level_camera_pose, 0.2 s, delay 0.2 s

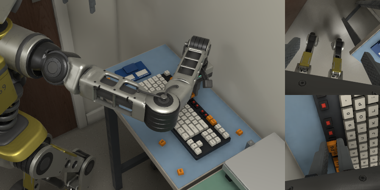R 170 973 872, 0 100 1, -84 0 -54, 17. L -228 819 1164, 0 100 0, 87 0 -50, 110. Base. Camera 1025, 0 75 66, 100 0 0
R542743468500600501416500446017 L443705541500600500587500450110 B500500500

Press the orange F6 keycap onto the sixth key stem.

R542747468503600503415504447007
